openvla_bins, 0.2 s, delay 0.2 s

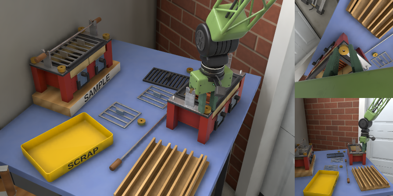R 177 37 1064, -1 80 61, -92 23 -31, 26. Base. Camera 797, 1 -80 -60

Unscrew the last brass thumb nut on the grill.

128 128 128 128 78 90 0 128 128 128
